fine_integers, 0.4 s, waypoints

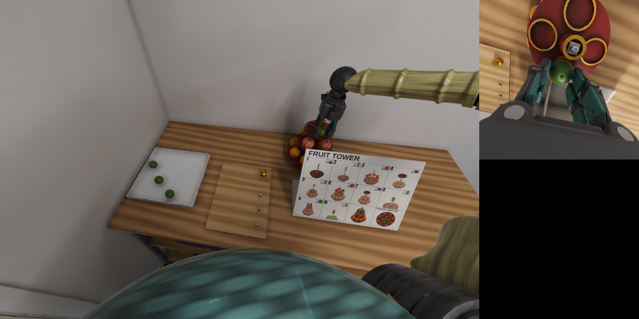R 685 -507 240, -1 0 -100, -37 -93 0, 38. Base. Head -13 50. Camera 126 -18 822, 63 -14 -76, -22 -98 0
68508,-50693,23981,30814,-5958,-159,3803,0,0,0,-2198,8670

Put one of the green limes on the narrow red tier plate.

68499,-50657,23681,30823,-5960,-159,4868,-2,1,-3,-2190,8668
